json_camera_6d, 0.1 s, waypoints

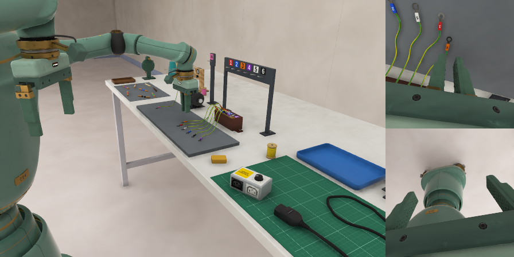R -278 -21 572, 0 92 38, -10 38 -92, 110. L -27 -78 1129, 1 92 40, -56 -32 76, 14. Base. Camera 416, 0 -92 -38
{"right": {"position": [-0.278, -0.021, 0.572], "rotation": [0.995, 0.036, -0.095, -0.102, 0.381, -0.919], "gripper": 0.110}, "left": {"position": [-0.027, -0.078, 1.129], "rotation": [-0.828, 0.233, -0.511, -0.561, -0.320, 0.763], "gripper": 0.014}, "base": [0.000, 0.000, 0.000]}

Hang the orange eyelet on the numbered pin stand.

{"right": {"position": [-0.279, -0.021, 0.573], "rotation": [0.995, 0.039, -0.095, -0.103, 0.382, -0.918], "gripper": 0.110}, "left": {"position": [-0.030, -0.068, 1.132], "rotation": [-0.802, 0.243, -0.546, -0.598, -0.312, 0.738], "gripper": 0.014}, "base": [0.000, -0.001, 0.000]}
